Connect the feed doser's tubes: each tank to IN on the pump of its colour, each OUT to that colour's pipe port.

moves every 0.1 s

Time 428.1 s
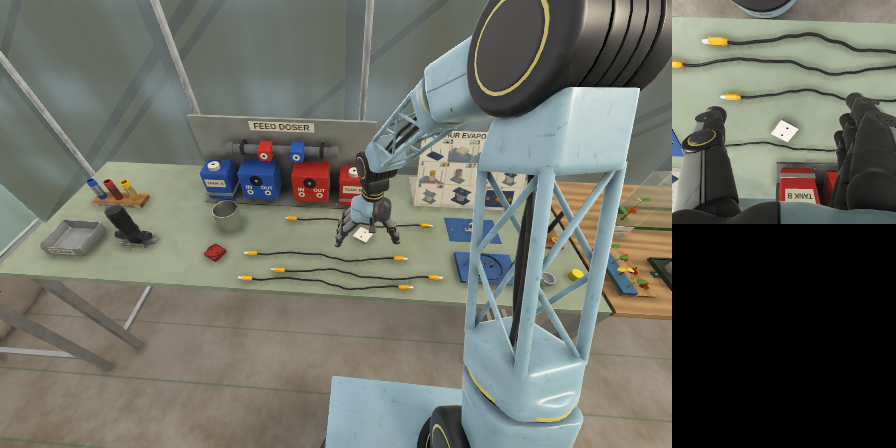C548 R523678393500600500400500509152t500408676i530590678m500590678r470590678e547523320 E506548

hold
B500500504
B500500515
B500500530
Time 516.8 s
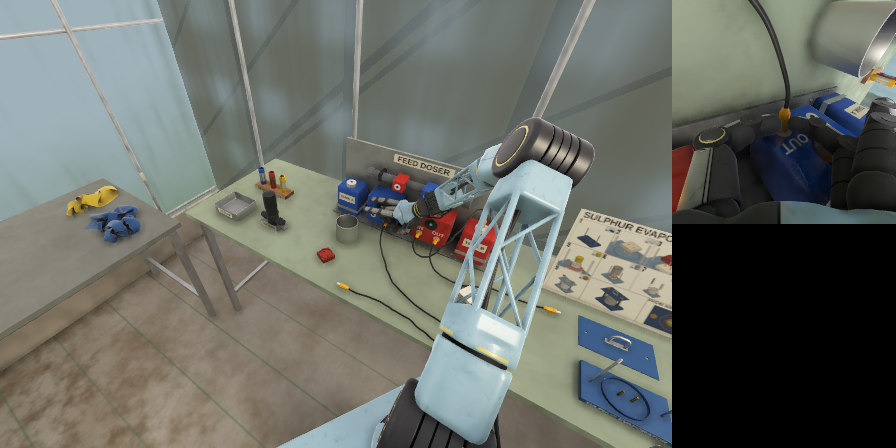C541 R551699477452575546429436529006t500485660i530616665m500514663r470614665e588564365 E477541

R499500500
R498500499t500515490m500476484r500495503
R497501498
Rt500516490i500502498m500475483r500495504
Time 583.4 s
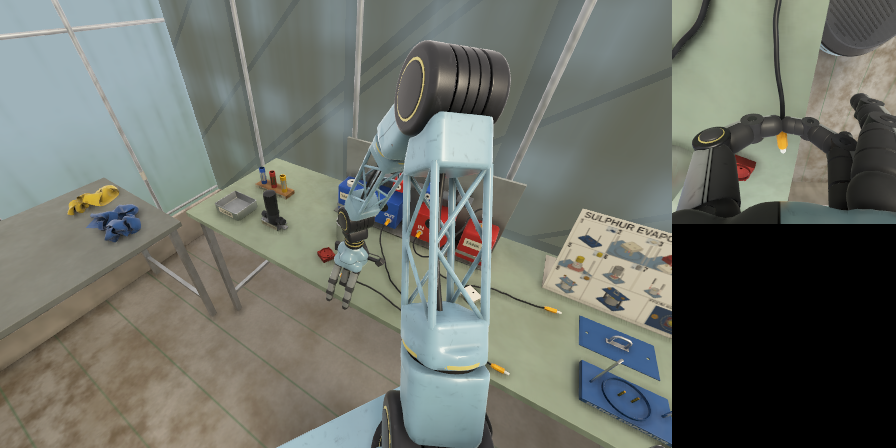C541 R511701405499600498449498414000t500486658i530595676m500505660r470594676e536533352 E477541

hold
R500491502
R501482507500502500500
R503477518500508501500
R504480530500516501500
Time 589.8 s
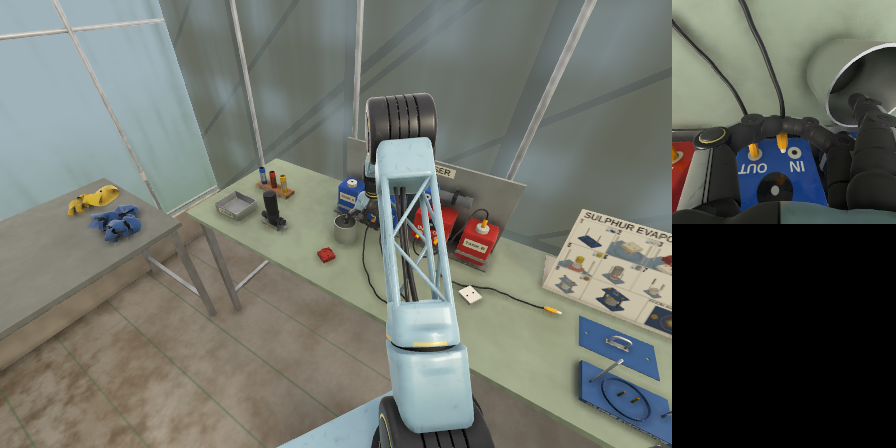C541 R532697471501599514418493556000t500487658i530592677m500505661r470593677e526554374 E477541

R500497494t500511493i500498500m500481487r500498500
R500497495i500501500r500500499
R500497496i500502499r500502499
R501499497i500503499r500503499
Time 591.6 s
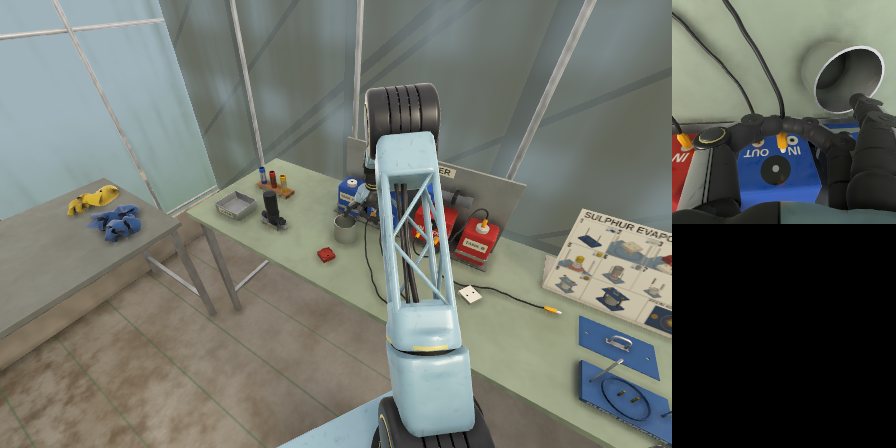C541 R531687471500599513420492559000t500487658i530594677m500505661r470594676e525550370 E477541

R493492517499506504500
R491500521499507504500
R490506521499507504500
R489510519499506504500
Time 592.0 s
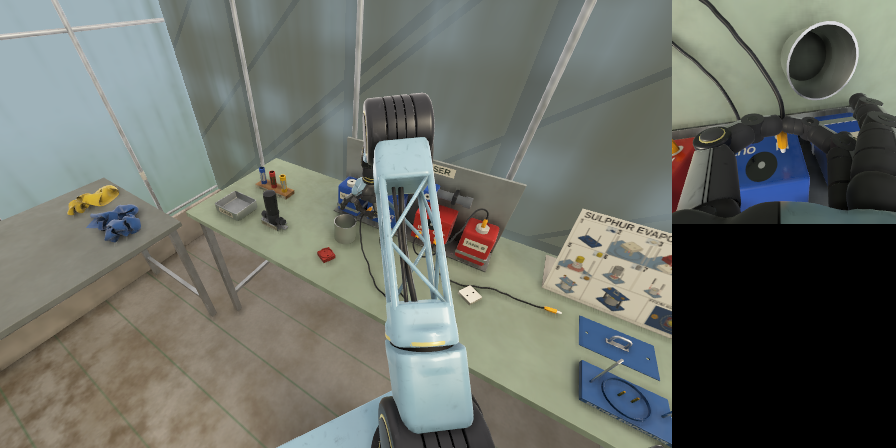C541 R527688479495599512426489566000t500487658i530594677m500505661r470594676e525555374 E477541

R493514513499504503500t500513492m500480486
R496518508500502502500t500512493m500481487
R499520503
R502519499
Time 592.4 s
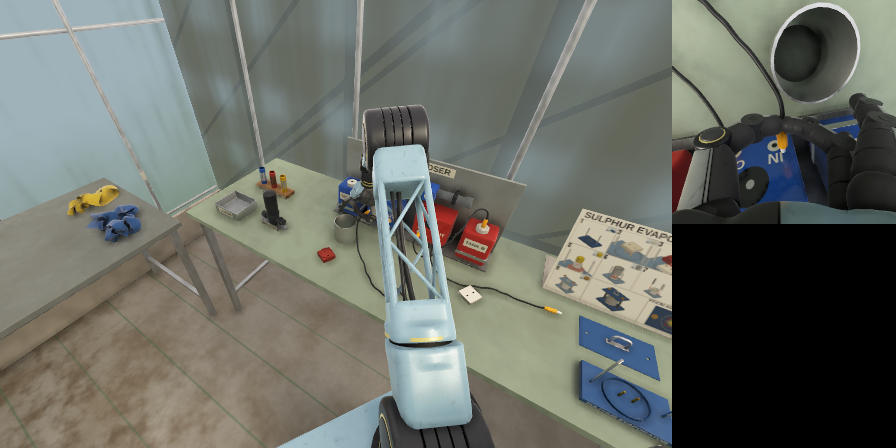C541 R525695482493599512428487568000t500487658i530594677m500505661r470594676e525561378 E477541

R504515497
R505511496
R506507495
R506505495
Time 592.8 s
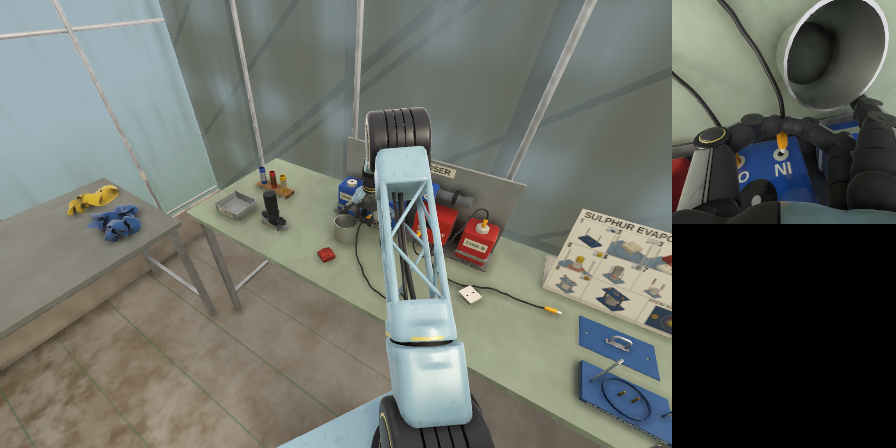C541 R527699481493599512428487568000t500487658i530594677m500505661r470594676e527562379 E477541

hold
hold
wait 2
R501500500
R502499500
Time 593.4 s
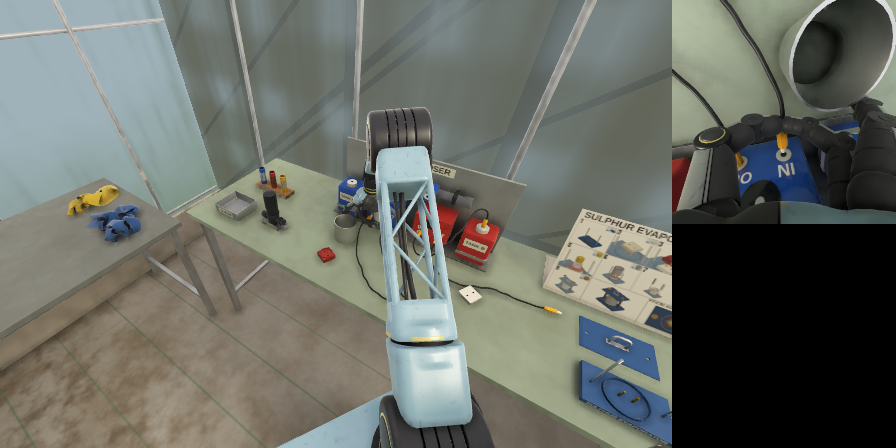C541 R528700480493599512428487568000t500487658i530594677m500505661r470594676e527562379 E477541

hold
hold
hold
R501500501500499499500
R502500502501498499500
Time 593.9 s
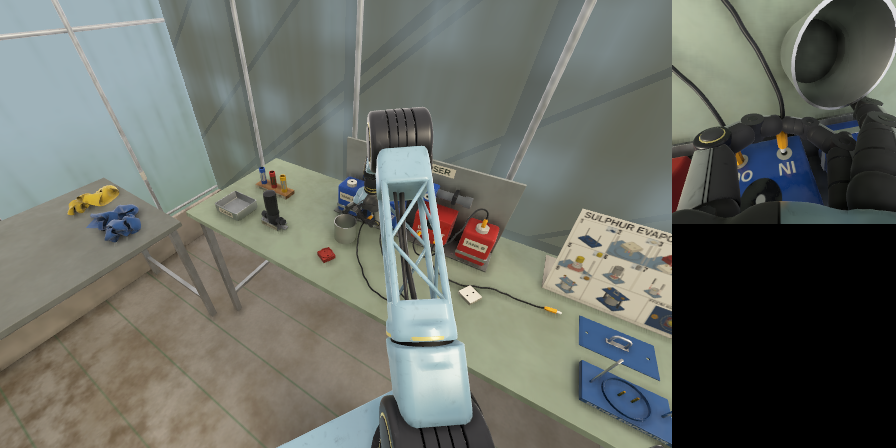C541 R529699481494599512427487568000t500487658i530594677m500505661r470594676e527562379 E477541

R503501503501497499500
R504502503501497500500
R504503503500497500500
R503503503500496500500
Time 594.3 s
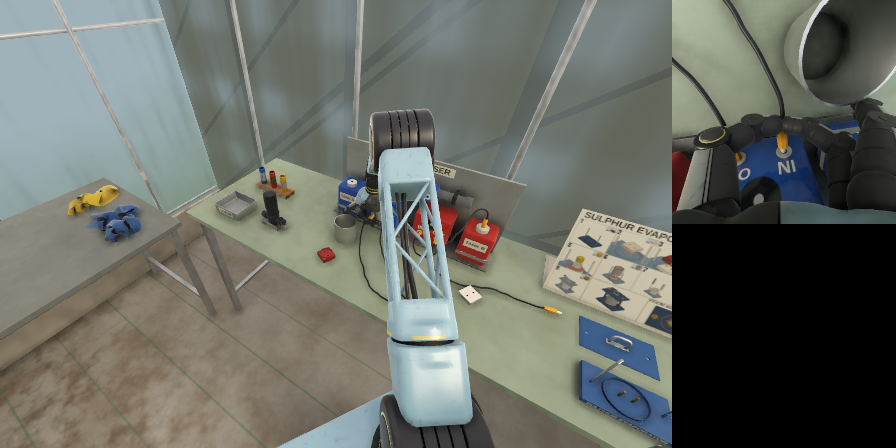C541 R530700482494599512424487564000t500487658i530594677m500505661r470594676e529563380 E477541

R503502502501495500500
R504501501501495500500
hold
hold
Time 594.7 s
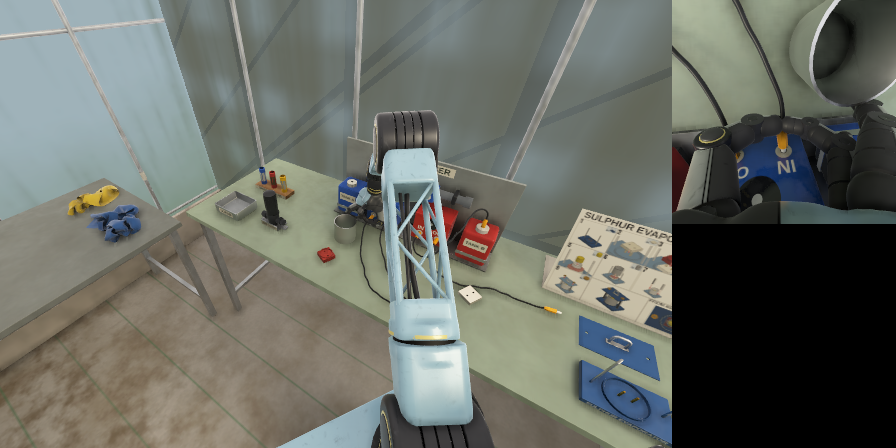C541 R531701482493599513421486560000t500487658i530594677m500505661r470594676e531564381 E477541

R500500501t500513492m500480486
R502499501t500512493m500481487
R502500501500499500500t500513492m500480486
R502500502501496499500t500515491m500476483
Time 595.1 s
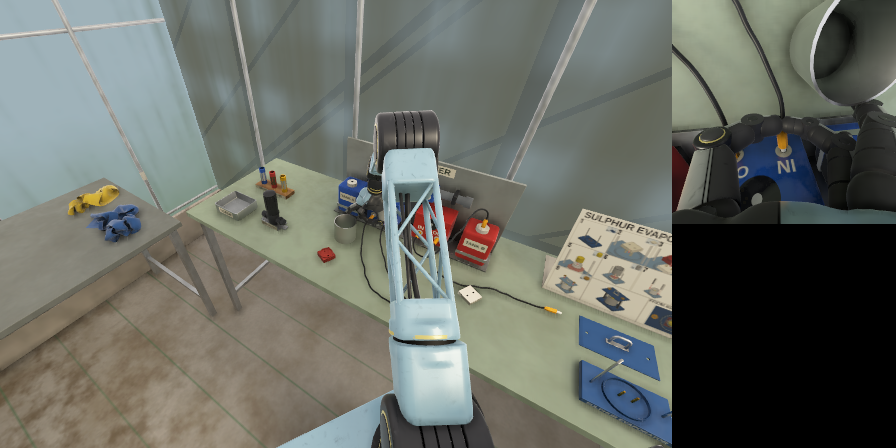C541 R532701483493599513420487559000t500487658i530594677m500505661r470594676e531564381 E477541

R502501504501494499500t500517489m500473480
R502500505502492499500t500519487m500470476
R503501506502492499500t500521485m500468472
R504500506501494499500t500523483m500465469
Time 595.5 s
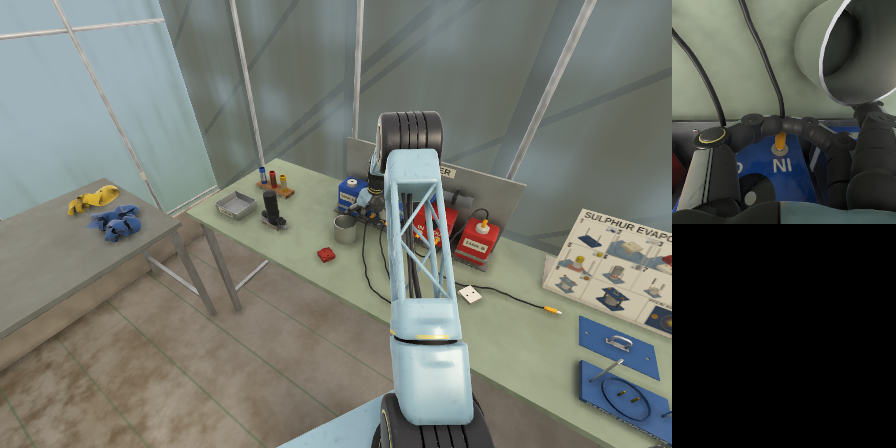C541 R532701484493599514415487550000t500487658i530594676m500505661r470594676e533564381 E477541

R505499506
R507499507
R508499508
R509499510
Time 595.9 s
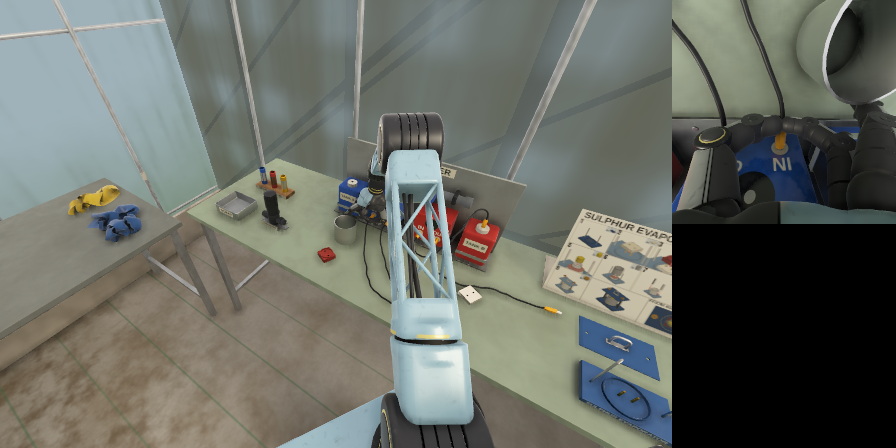C541 R533701484493599514414487549000t500487658i530594676m500505661r470594676e534565382 E477541

R510498511
R511499511
R511499511
R513499513
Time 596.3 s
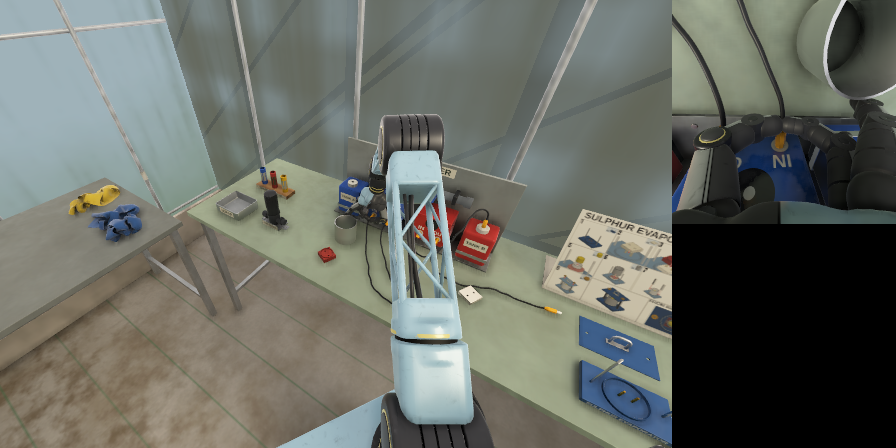C541 R534701486493599514414487549000t500487658i530594676m500505661r470594676e534566383 E477541

R501501501500500500500 B500500500
hold
hold
Rt500522484m500466470
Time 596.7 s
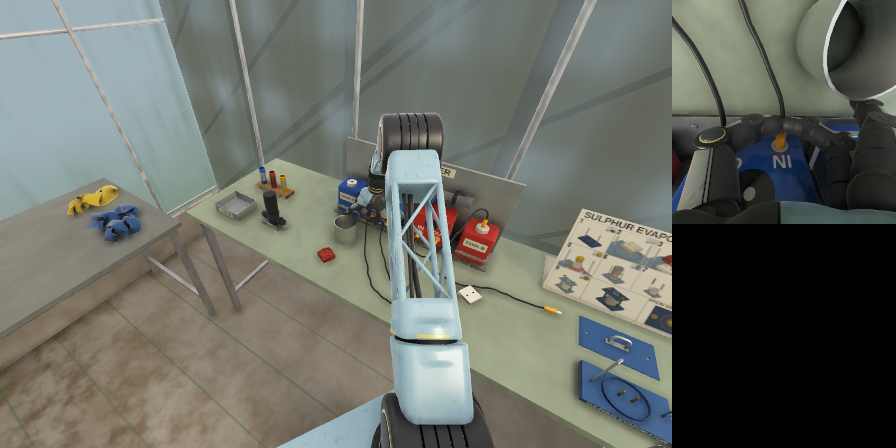C541 R533701485493599514414487549000t500487658i530594676m500505661r470594676e534565382 E477541

Rr500501500
R501500502i500501500
Rt500523483m500465469
R501500501
R501500499t500522484m500466470
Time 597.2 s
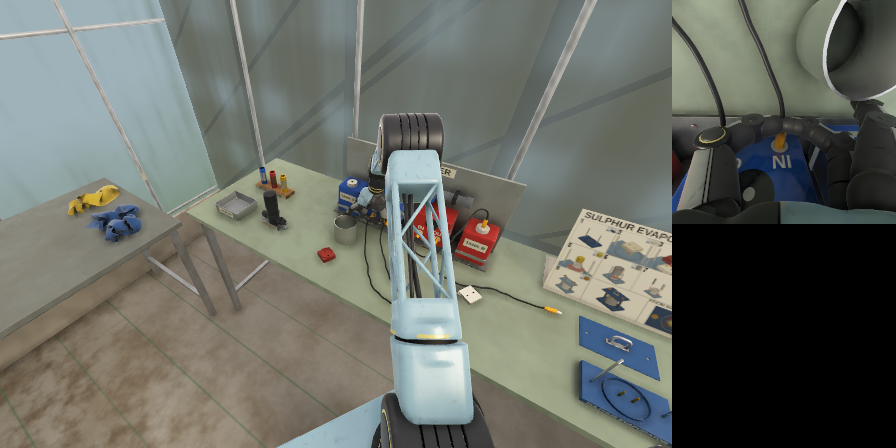C541 R533701485493599514414487549000t500487658i530595676m500505661r470595676e534565382 E477541

Rm500465470
Rt500523483i500499500m500465469
Rt500521485m500467472r500498500
Rt500519487i500498501m500470476r500498501
Rt500518487i500499500m500471477r500499500
R499500500t500510492i500510495m500483486r500510495
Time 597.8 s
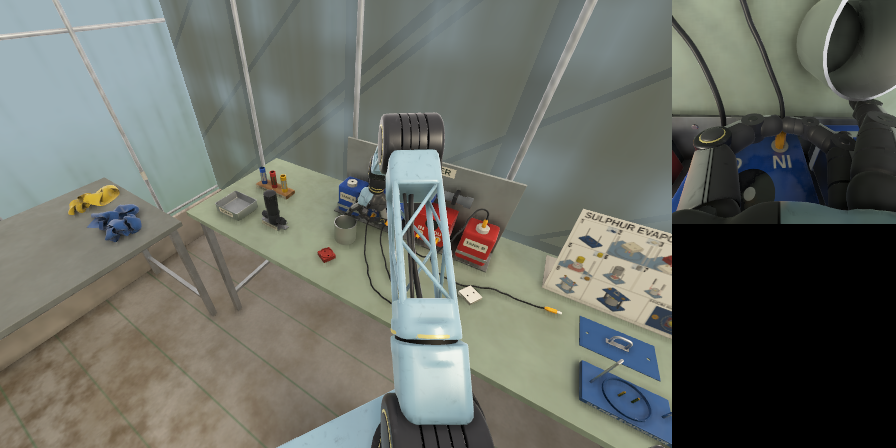C541 R533701485493599514414487549000t500487658i530594677m500505661r470594677e534565381 E477541

Rt500498498i500517491m500503496r500520489
Rt500491501i500523487m500514499r500523487
Rt500490501i500519487m500516500r500522485
Rt500491501i500513490m500513501
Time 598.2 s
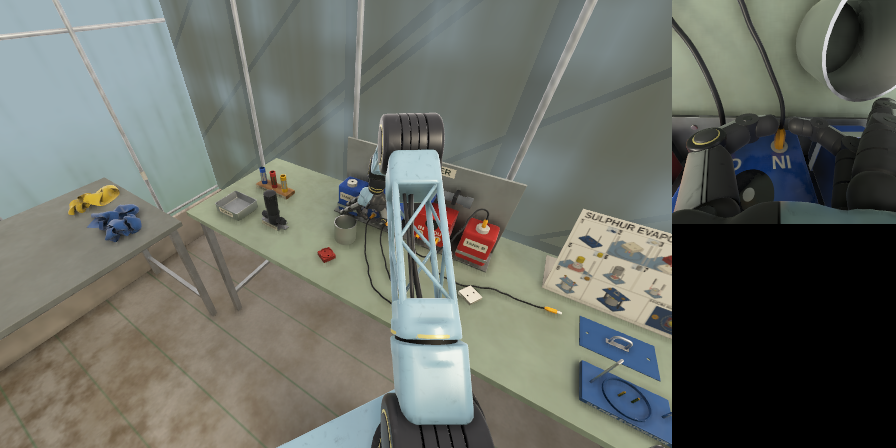C541 R533701485493599514414487549015t500479658i530617663m500518660r470620661e534565381 E477541

Rt500496500i500505496m500506501r500508493
Rt500499499i500509492m500501500r500503497
Ri500505496
Rt500501500i500504496m500499500r500502498
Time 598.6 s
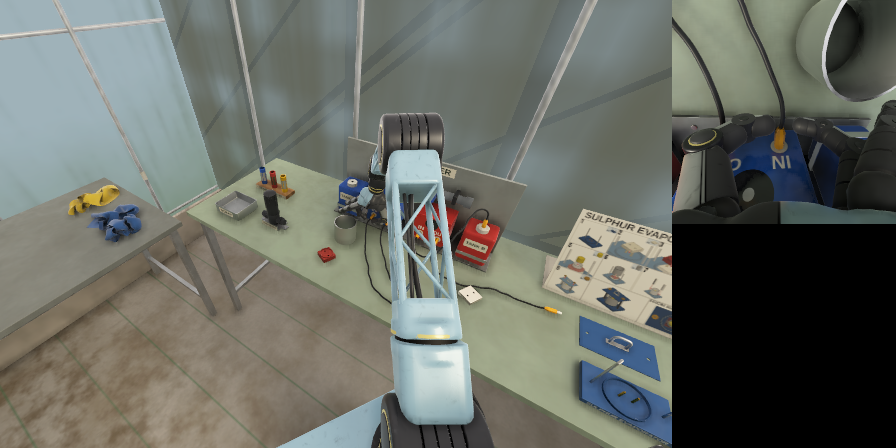C541 R533701485493599514414487549021t500477657i530624658m500521660r470622660e534565381 E477541

Ri500501499
Rr500504496
R499497499i500503497
R498490498
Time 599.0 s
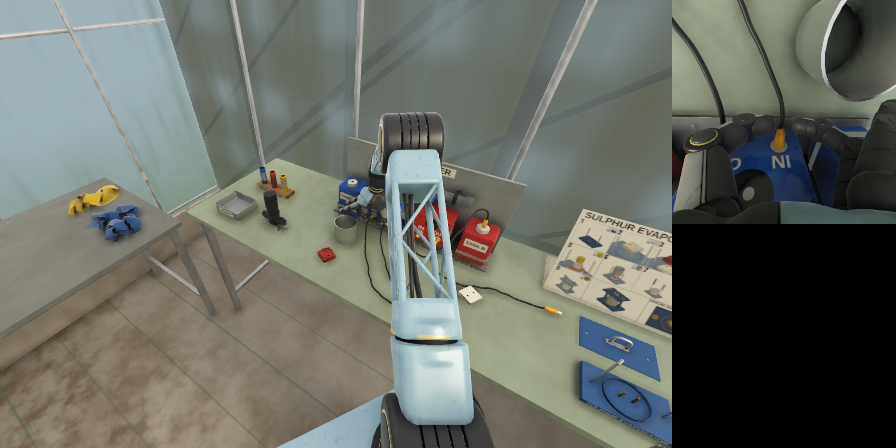C541 R533701484493599514414487549020t500478658i530623659m500520660r470622659e534565381 E477541

R497479497r500504496
R496468494
R497461487
R500457474499500501500
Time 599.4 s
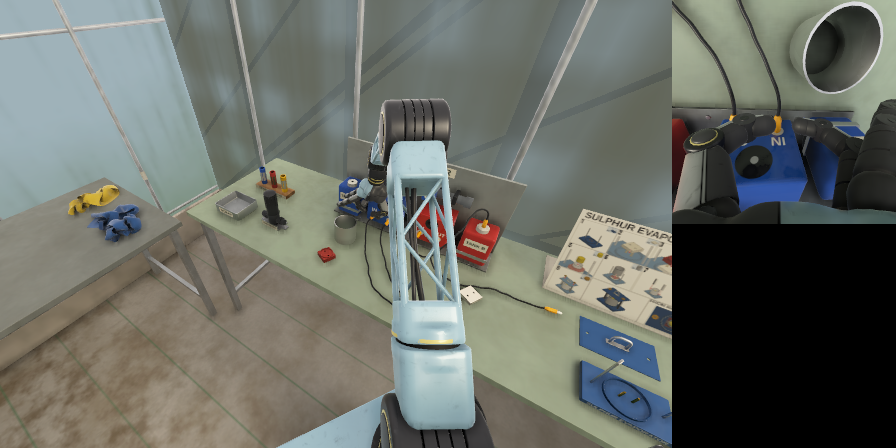C541 R531687481493599514414487549020t500478658i530622659m500520660r470622660e533557376 E477541

R506456461498501502500
R513461451496507503500
R517467446495513504500
R518473443493520505500
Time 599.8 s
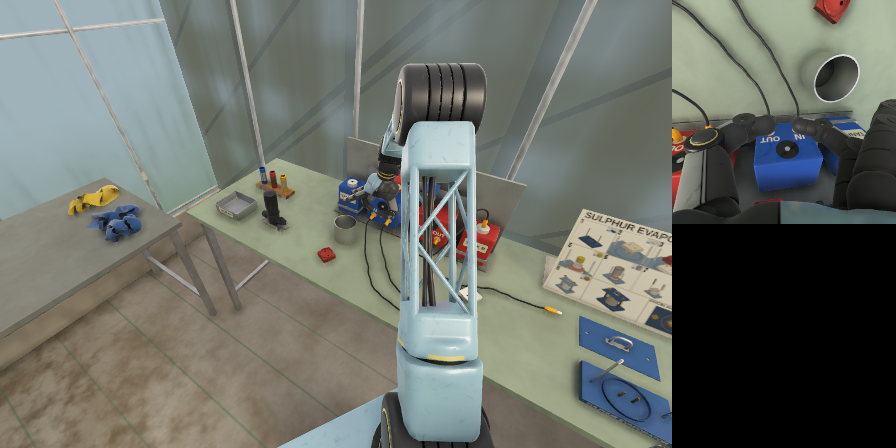C541 R536672461490599511421485560020t500478658i530622659m500520660r470622660e536540360 E477541

R519476442492525504500
R518479443492529503500
R516482444492531502500
R515485444492532501500
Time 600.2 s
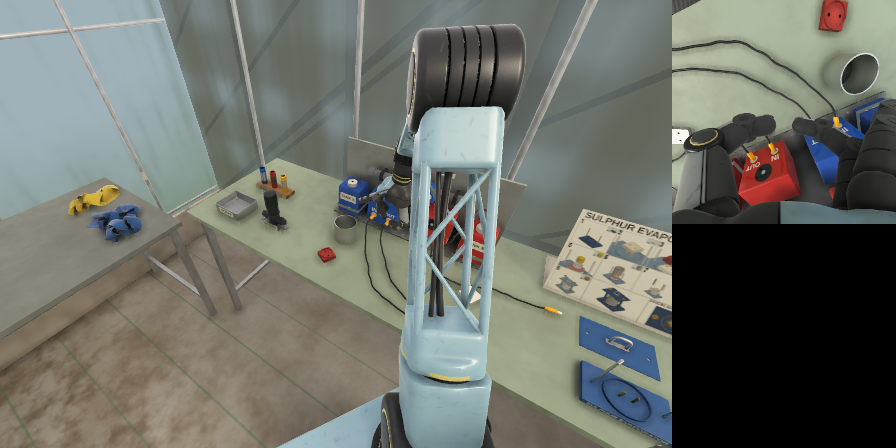C541 R544664437489599506453489588020t500478658i530622659m500520660r470622660e535527344 E477541

R514489445492532500500
R513493445493533499500
R513498445494533498500
R513503445495533497500
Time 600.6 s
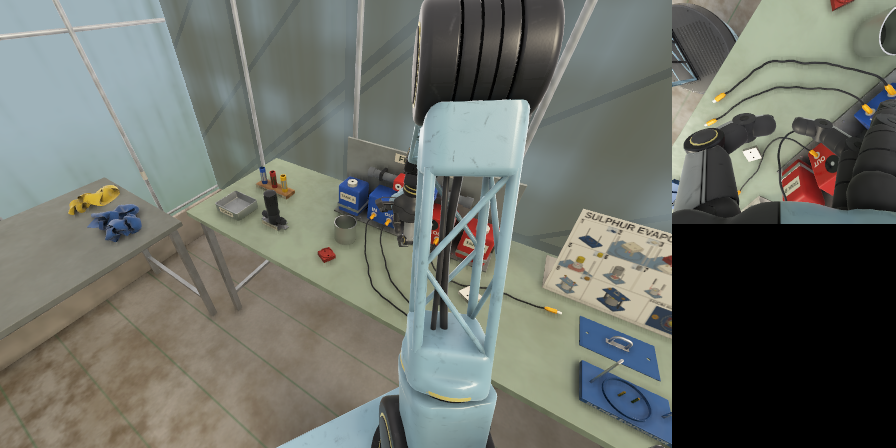C541 R549661415493600503497497600020t500478658i530622659m500520660r470622660e532519329 E477541

R512509446496533497500
R511517446497533496500
R511524447498531496500
R511531450499529497500
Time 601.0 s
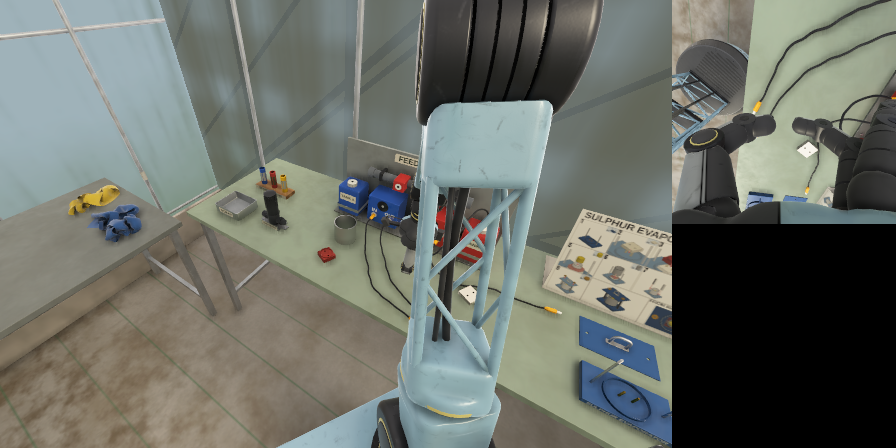C541 R554669393498600502542499591020t500478658i530622659m500520660r470622660e530514319 E477541

R510536455500527497500
R507539463500522498500e493505513
R504538473499515499500
R503533484499508499500
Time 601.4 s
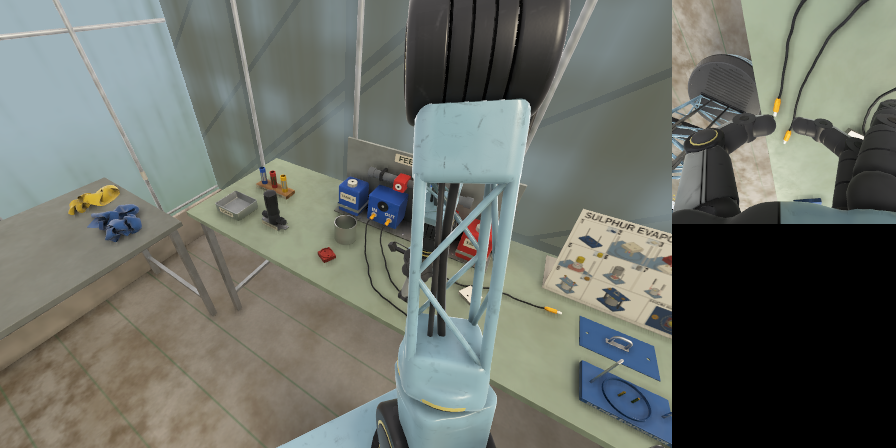C541 R557684379501600502565498576020t500478658i530622659m500520660r470622660e529516322 E477541

R503525491
R501513496
hold
R500500500
hold
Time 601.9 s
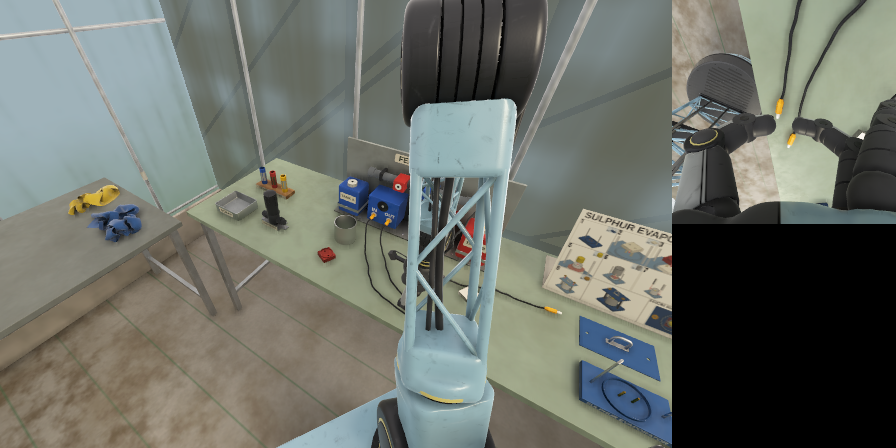C541 R557689377502600502566498575020t500478658i530622659m500520660r470622660e529518328 E477541

hold
R500511500500503500500
R499523499500506500500
R499534499500508500500
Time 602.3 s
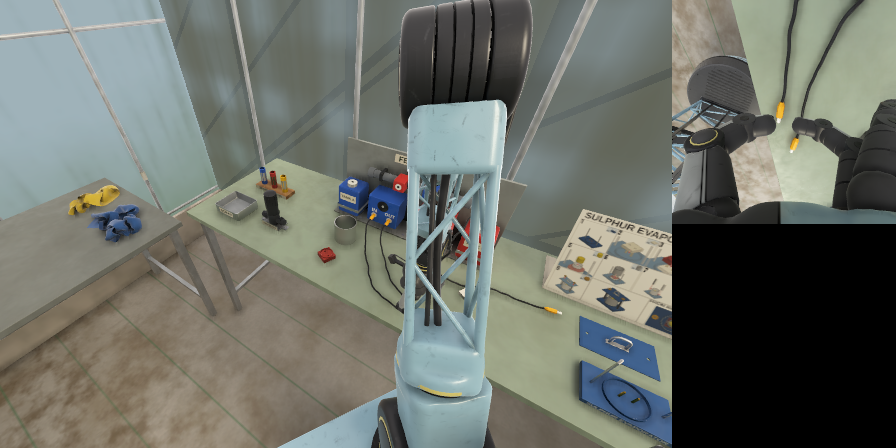C541 R557695377502600502570498571020t500478658i530622659m500520660r470622660e530521333 E477541

R499536499501508500500
R500536499501507500500
R500533499
R500528500500502500500
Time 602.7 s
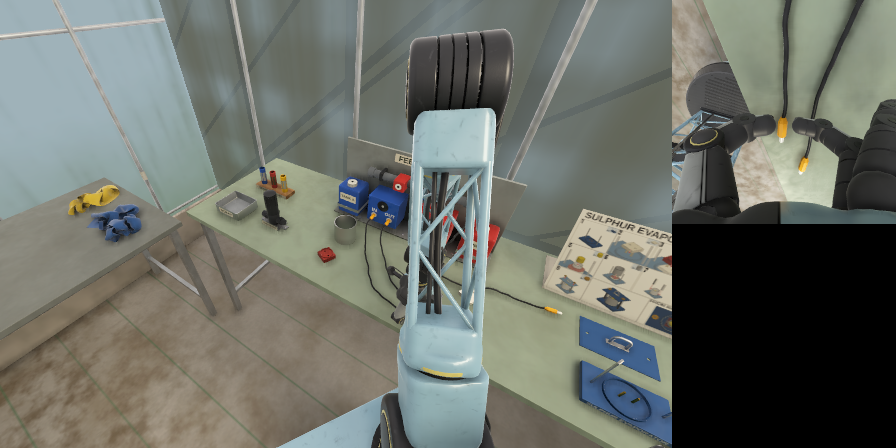C541 R557710377502600502575497566020t500478658i530622659m500520660r470622660e535529347 E477541

R500522500
R499515500
R500510500
hold
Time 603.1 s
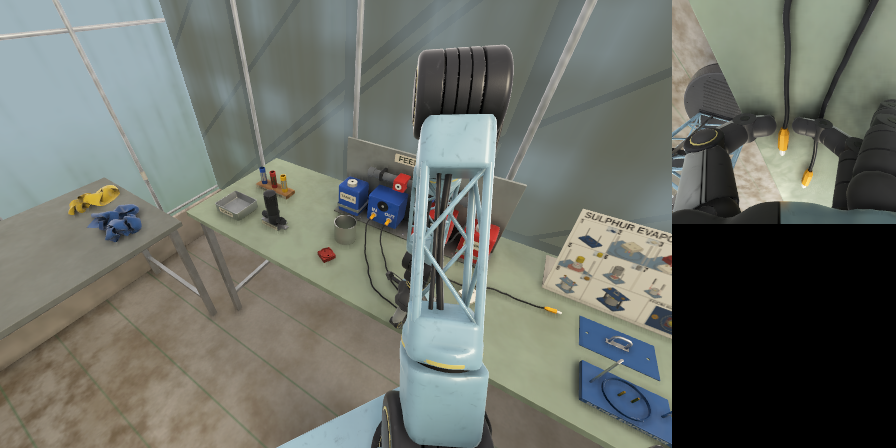C541 R556715377502600502576498565019t500478657i530622659m500520660r470622660e540534353 E477541

hold
R502503500i500503497m500499500r500503497
R503503500t500503501m500496500
hold
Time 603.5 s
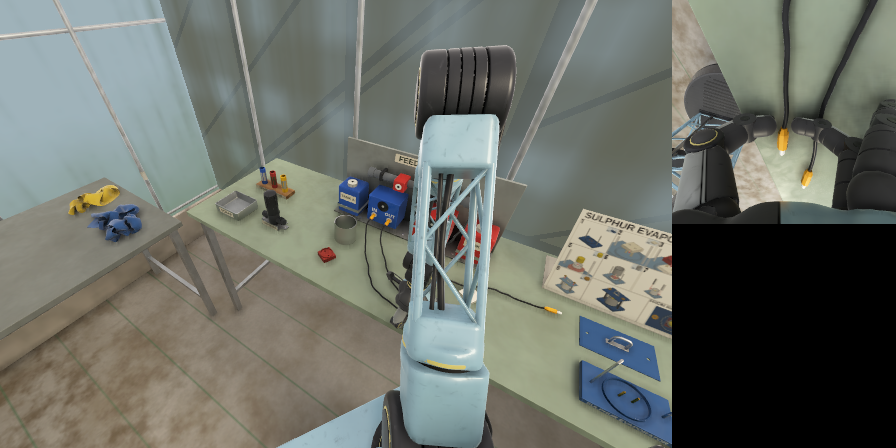C541 R557715377502600502576498565016t500479656i530622660m500518659r470621660e540534353 E477541

Ri500503497m500496501
Rt500503502m500496501
R501503500m500496501
Rt500503501m500496500
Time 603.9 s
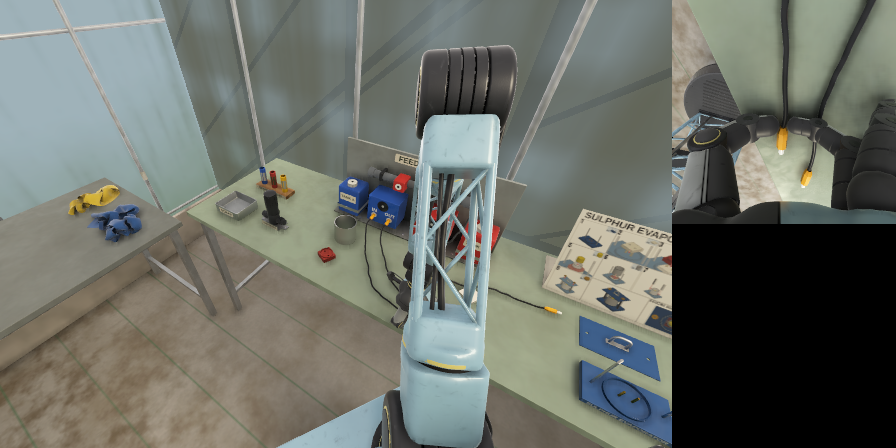C541 R557715377502600502576498565009t500482657i530621660m500514660r470621660e541534353 E477541

Rt500503501m500495500
Rt500503501
Rm500496501
R501499500t500498501m500496500
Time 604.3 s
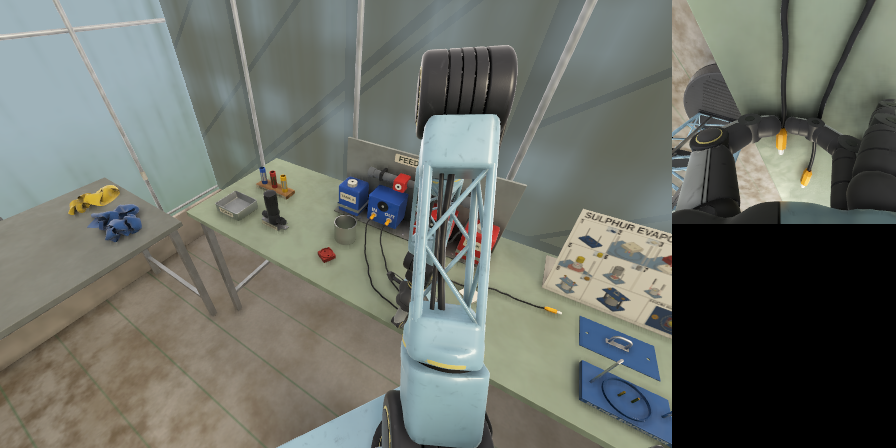C541 R557715377502600502576497565004t500484657i530621661m500511660r470621660e541534353 E477541

R501494500m500495500
R500488500m500494500
R499482500m500494499
R500479500t500501500m500497499
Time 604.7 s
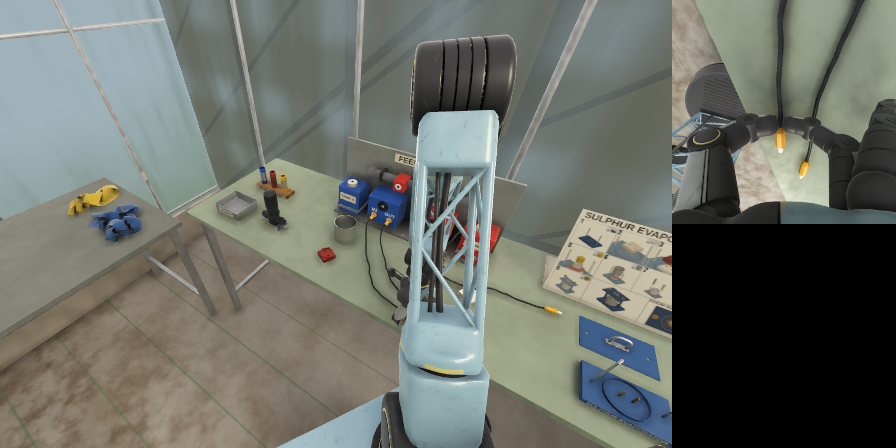C541 R557710377502600502576497565003t500481658i530621661m500507661r470621660e537531349 E477541

R500479500t500509496i500502498m500489492r500502498
R500481500t500514493i500497502m500482487r500497502
R500484500t500513494i500494505r500493505
R500490500i500493505r500493506
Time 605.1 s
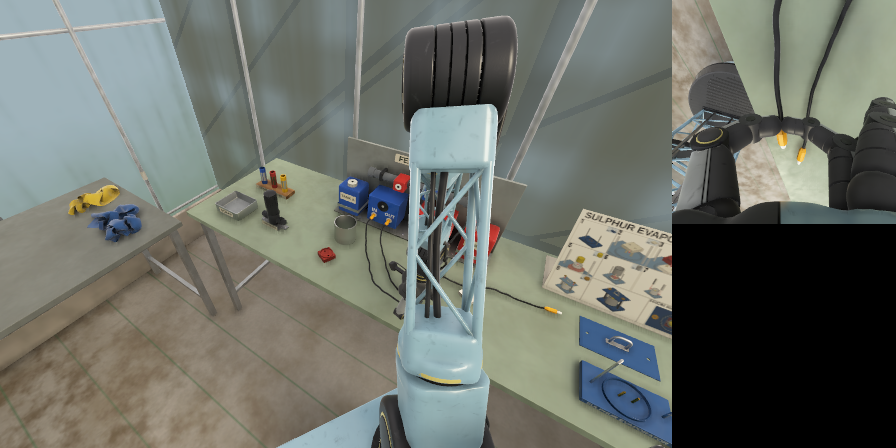C541 R557702377502600502576497565000t500485657i530614666m500506660r470612667e533526342 E477541

Ri500495504r500496503
Ri500496503r500498501
Ri500494504r500498501
R500499501i500497502r500497502
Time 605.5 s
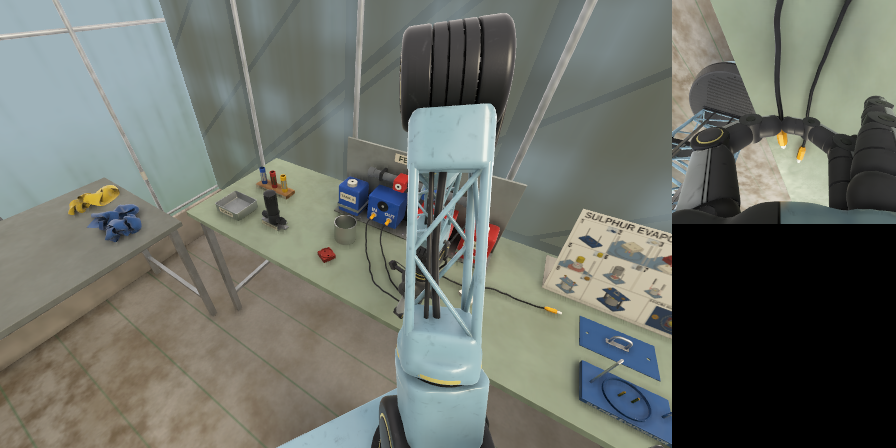C541 R557702377502600502576497565000t500485657i530608670m500506660r470609669e532525341 E477541

R499491503m500482489r500495503
R497482506i500499501r500495503
R493475513502503502500
R490471522504507504500t500511494m500482488r500497502
